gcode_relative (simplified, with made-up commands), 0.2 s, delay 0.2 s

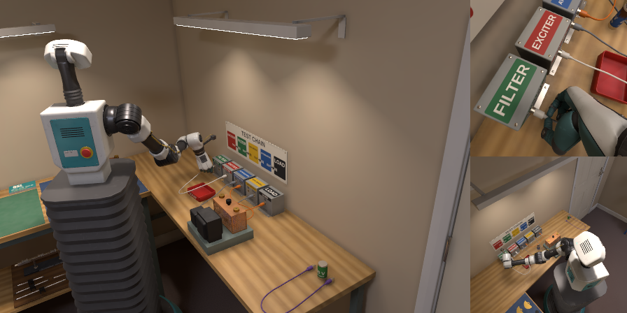R 544 -447 45, 63 -1 -78, -72 -38 -58, 0, tips 18 38 105, 19 53 108, 6 43 66, -9 40 59, -21 39 53. Base. Camera -1406 -561 997, 91 -2 -41, -5 -100 -6

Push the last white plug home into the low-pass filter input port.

G91 G1 X0.7 Y-3.3 Z0.1 A0.0 B0.0 C-0.5 S0.0
M100 (middle) 0.0 1.0 -0.5
